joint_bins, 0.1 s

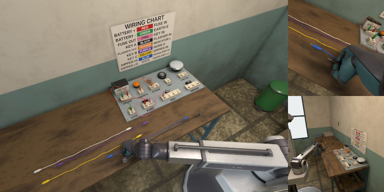R joints -63 91 115 -22 -60 71, 405 621 -7, -10 32 -94, 99 9 -7, 0, tips 18 40 102, 19 63 101, 7 32 76, -8 28 69, -16 30 59. Torso joints 479. Base. Camera 93 609 841, 61 -23 -76, -39 -92 -3

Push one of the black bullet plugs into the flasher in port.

128 128 128 128 128 128 1 128 130 127 128 126 127 128 128 128 128 128 128 128 128 128 128 128 128 128
